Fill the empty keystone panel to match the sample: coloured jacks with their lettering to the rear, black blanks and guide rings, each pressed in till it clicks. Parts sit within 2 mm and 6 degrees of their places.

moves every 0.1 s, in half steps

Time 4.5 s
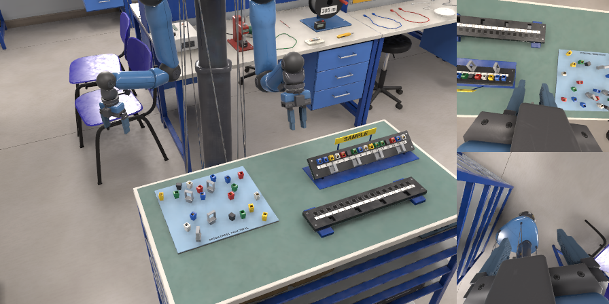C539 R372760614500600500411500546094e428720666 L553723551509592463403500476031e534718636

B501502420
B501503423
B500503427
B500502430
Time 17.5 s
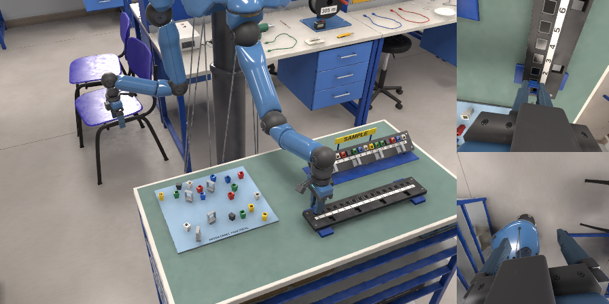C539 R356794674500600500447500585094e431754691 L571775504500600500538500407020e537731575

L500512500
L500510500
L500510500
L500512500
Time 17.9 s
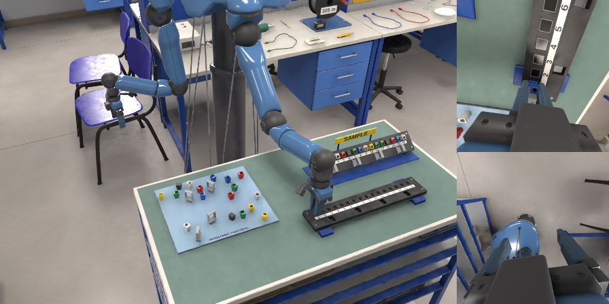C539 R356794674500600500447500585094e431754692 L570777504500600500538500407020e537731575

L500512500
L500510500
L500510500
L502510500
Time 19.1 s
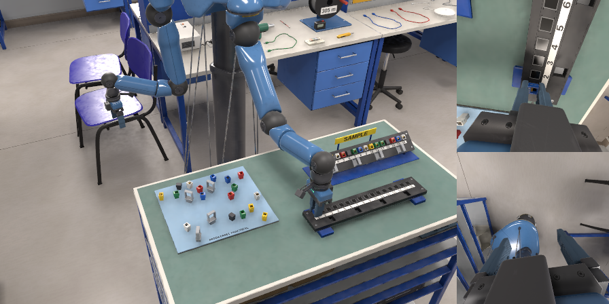C539 R356794674500600500447500585094e431754691 L570780504500600500538500407020e537731575

hold
hold
L500500500
L500496500
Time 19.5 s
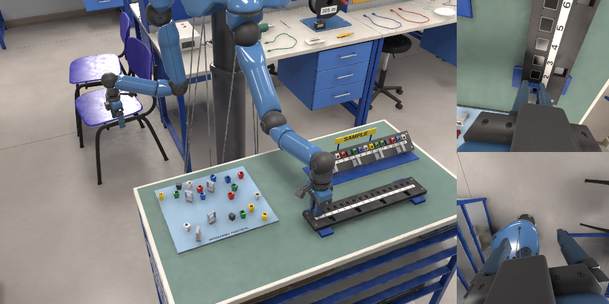C539 R356794674500600500447500585094e431754692 L570780504500600500538500407020e537731575

hold
hold
hold
L500496500500500500512
hold
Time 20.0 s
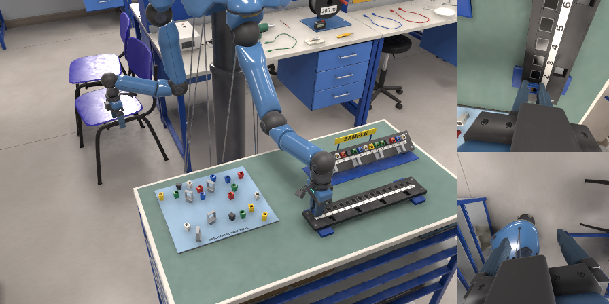C539 R356793674500600500447500585094e431754691 L570780504500600501538501407020e537731575

hold
hold
hold
L500500502
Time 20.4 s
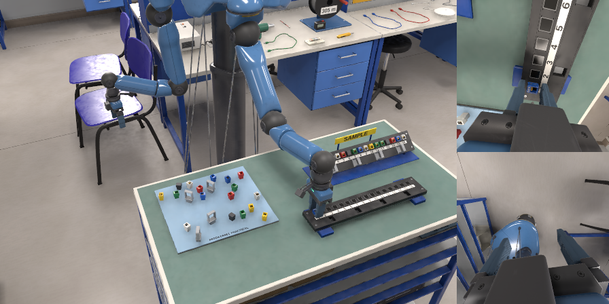C539 R356794674500600500447500585094e431754692 L570779504500600500538500407032e537731575

L500490502
L500474500
L494464501498500500500
L483470503496502499500
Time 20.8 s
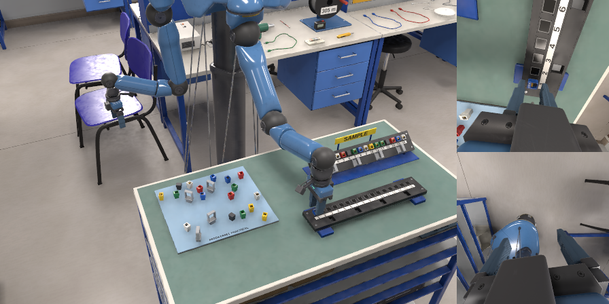C539 R356794674500600500447500585094e431754691 L570774504500600500538500407032e537731575

L462480507494504499500
L439488511492504497500
L418494513492504497500
L402498515492506499500
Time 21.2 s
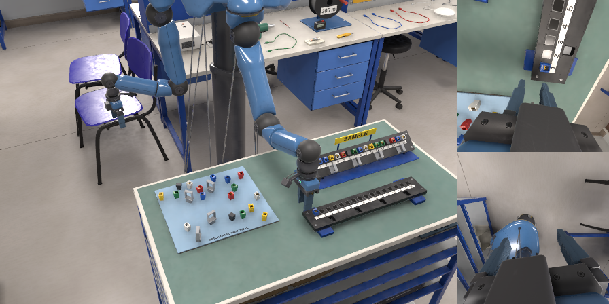C539 R356794674500600500447500585094e431754692 L558771506502600494535494406032e529738581

L393502517494506499500
L393506519496506501500
L393508519496508501500
L393510519498508502500
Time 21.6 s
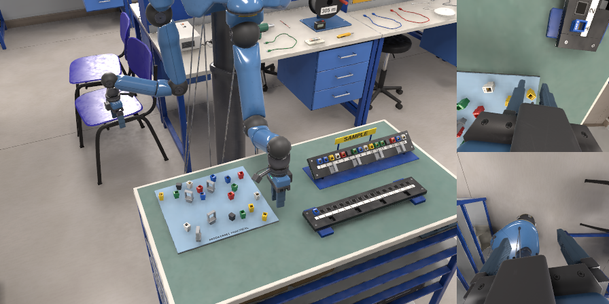C539 R356794674500600500447500585094e431754692 L534772510502599489530489405032e519744589

L401510518500506502500
L420510516502504502500
L443508512502504502500
L464506506
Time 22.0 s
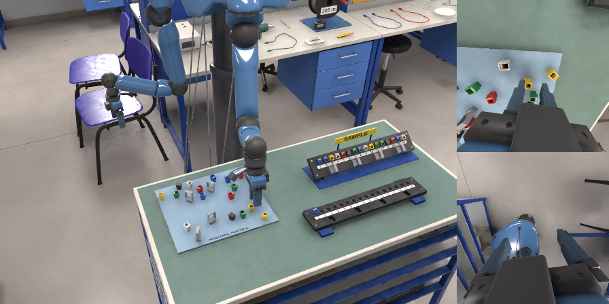C539 R356794674500600500447500585094e431754692 L517774513501599490527490404032e512747593

L481504503
hold
hold
L500500500
hold
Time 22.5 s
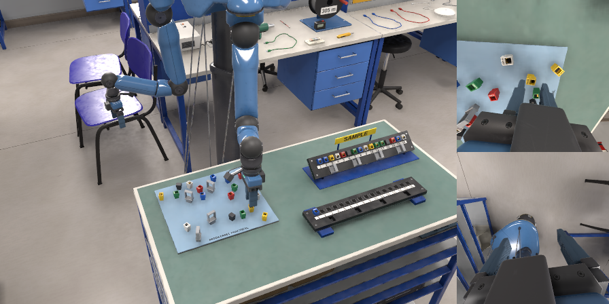C539 R356794674500600500447500585094e431754691 L514775514501599490526490404032e512747594

L500508502504502501500
L500522502510502502500
L500528502514502501500
L500528502512502500500
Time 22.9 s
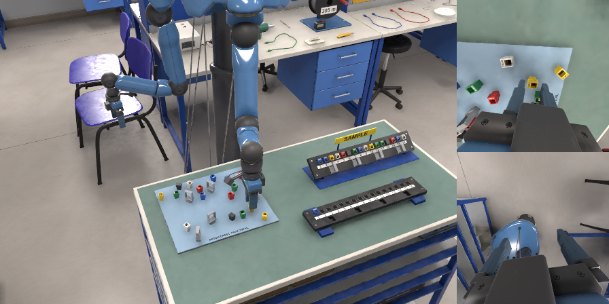C539 R356794674500600500447500585094e431754692 L513779514500600496525496403032e512746592

L500522502508500501500
L500514502
L500506500500500500468
hold
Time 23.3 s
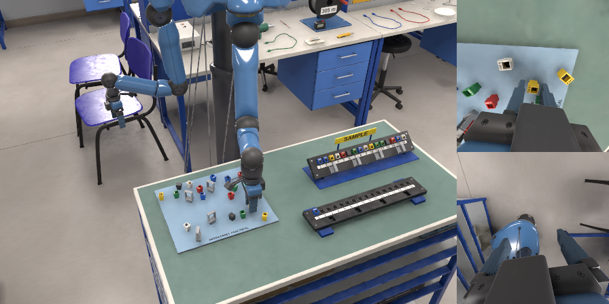C539 R356794674500600500447500585094e431754691 L513782514499600500525500403032e512746591

hold
hold
hold
hold
L500498500
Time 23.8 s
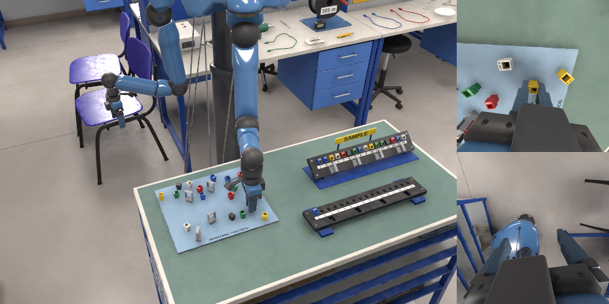C539 R356794674500600500447500585094e431754691 L513782514500600500525500403020e512746591

L500496500
L500492500498500500500
L500488498492500499500
L506488501490500500500
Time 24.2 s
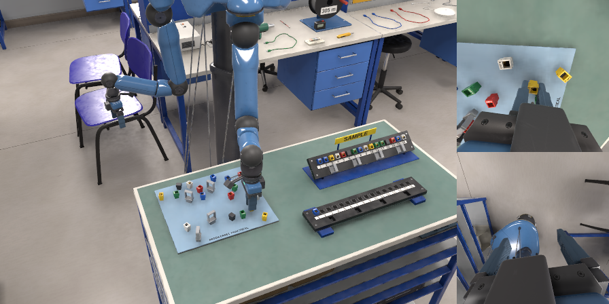C539 R356794674500600500447500585094e431754691 L513781514500600496525496403020e512746592

L517488507492498501500
L538486513494498499500
L562486519494496499500
L584486519496496497500
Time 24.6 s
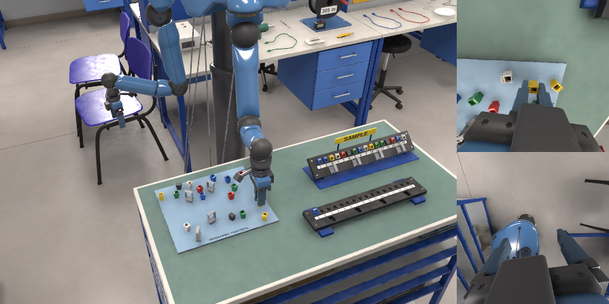C539 R356794674500600500447500585094e431754692 L524778517500600491527491404020e514748596

L603488517498494498500
L612488508500494498500
L614488501501494496500
L612488490503494496500
